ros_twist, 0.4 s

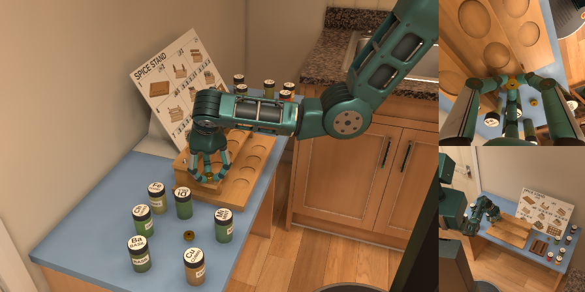R 501 -109 79, 0 -1 -100, -20 98 0, 18, tips 0 -17 152, 15 9 152, -15 9 152. Base. Camera 446 626 680, 3 -82 -57, -100 -2 -3

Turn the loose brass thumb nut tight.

twist: {linear: {x: 0.001, y: -0.001, z: -0.001}, angular: {x: 0.00, y: 0.00, z: -0.64}}
gripper: {position: 0.003}
thumb: {thumb_x: 0.000, thumb_y: 0.000, thumb_z: 0.000}
index: {index_x: 0.000, index_y: 0.000, index_z: 0.000}
middle: {middle_x: 0.000, middle_y: 0.000, middle_z: 0.000}
cmd_vel: {linear: {x: 0.000, y: 0.000}, angular: {z: 0.000}}
